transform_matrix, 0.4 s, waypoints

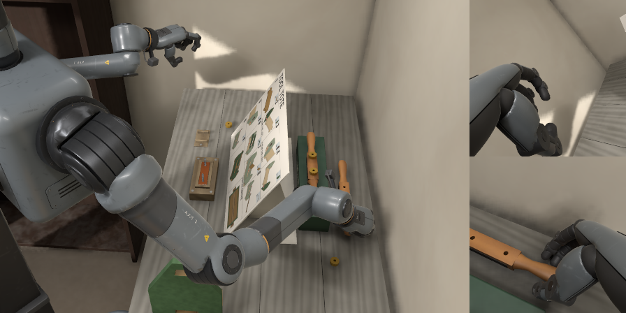R 628 -386 26, 22 39 -89, 66 -73 -16, 36, tips 17 21 124, 26 74 125, 6 73 125, -13 40 67. L 637 234 267, 49 0 -87, -87 11 -48, 21, tips 17 -20 108, 26 -72 109, 6 -44 75, -13 -40 67. Base. Camera -188 -747 1063, 53 50 -69, 69 -72 0
right matrix: 0.715 0.664 0.217 0.628 0.559 -0.730 0.392 -0.386 0.419 -0.159 -0.894 0.026; gripper: 0.036; thumb: 0.017 0.021 0.124; index: 0.026 0.074 0.125; middle: 0.006 0.073 0.125; ring: -0.013 0.040 0.067
left matrix: -0.097 -0.868 0.487 0.637 -0.993 0.114 0.005 0.234 -0.059 -0.483 -0.873 0.267; gripper: 0.021; thumb: 0.017 -0.020 0.108; index: 0.026 -0.072 0.109; middle: 0.006 -0.044 0.075; ring: -0.013 -0.040 0.067
base: 0.000 0.000 0.000

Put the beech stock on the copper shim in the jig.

right matrix: 0.715 0.664 0.218 0.628 0.559 -0.730 0.392 -0.386 0.420 -0.159 -0.894 0.026; gripper: 0.020; thumb: 0.017 0.030 0.124; index: 0.026 0.067 0.125; middle: 0.006 0.064 0.125; ring: -0.013 0.040 0.066
left matrix: -0.097 -0.868 0.487 0.637 -0.994 0.114 0.005 0.234 -0.059 -0.483 -0.874 0.267; ring: -0.013 -0.040 0.068
